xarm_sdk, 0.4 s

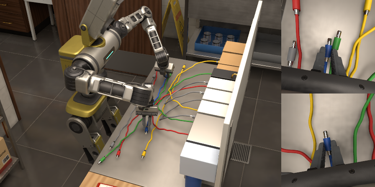R 304 -39 17, 11 -41 -91, -97 -25 0, 14. L 256 438 22, 1 44 -90, 100 1 2, 15. Base. Camera 812 -1283 1297, -31 72 -62, 93 36 -4
right.set_servo_cartesian([303.8, -38.7, 16.5, -179.9, -25.0, -75.8])
right.set_gripper_position(111)
left.set_servo_cartesian([256.0, 438.1, 22.3, 179.0, -26.2, 91.1])
left.set_gripper_position(112)
base.move(0.0, 0.0, 0.0)

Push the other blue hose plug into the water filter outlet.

right.set_servo_cartesian([304.4, -37.6, 16.7, -180.0, -25.1, -75.7])
right.set_gripper_position(3)
left.set_servo_cartesian([251.2, 437.0, 20.3, 179.9, -25.4, 90.6])
left.set_gripper_position(3)
base.move(0.1, 0.0, 0.0)
